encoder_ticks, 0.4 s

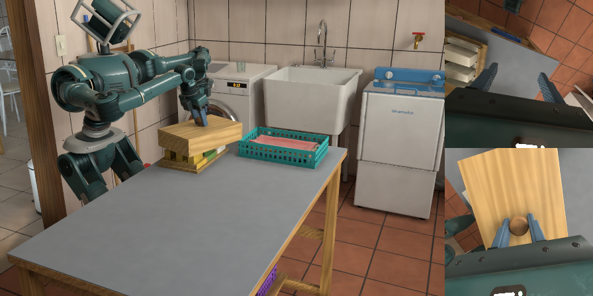R joints 88 24 -75 93 -90 85 -5, 487 -8 174, 10 32 -94, 96 -29 0, 33. L joints 100 70 -94 134 -84 91 -106, 323 256 122, 0 0 -100, -19 98 0, 80. Torso joints 346. Base. Camera 1373 -1424 693, -46 82 -35, 87 48 -1
3047,2322,1197,3107,1024,3013,1995,33,3185,2849,975,3573,1088,3089,846,80,346,0,0,2048

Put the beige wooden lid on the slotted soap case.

3038,2299,1203,3140,1053,3020,1921,1,3185,2849,975,3573,1088,3088,846,80,346,0,0,2048
